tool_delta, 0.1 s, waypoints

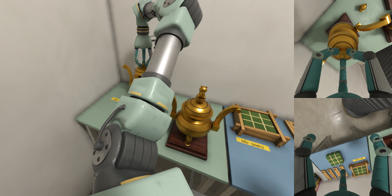R 419 232 -1, 0 100 0, -28 0 96, 142, tips 0 -82 147, 71 41 147, -71 41 147. L -20 253 652, 0 100 0, 85 1 -53, 20, tips 0 17 145, 16 -9 145, -16 -9 145. Base. Head 74 37. Camera 518, 0 60 80, 100 0 0

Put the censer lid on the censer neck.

R500499500500500500500 L500500502500501500486t500476486i471517478m529518478 B500500500 E499500
